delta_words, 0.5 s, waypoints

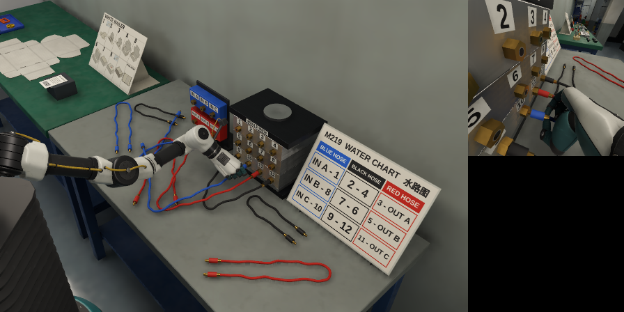R 34 1114 1258, 38 86 34, 66 1 -75, 0, tips 15 36 105, 19 55 109, 6 45 62, -10 43 56, -22 42 50. Base. Camera 2010, 1 64 77, 100 -1 0

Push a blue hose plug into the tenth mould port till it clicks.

R right 3 up 5 away 11 tipaway 0t505518490i504483488m500500501r500500500l501499500 B500500500
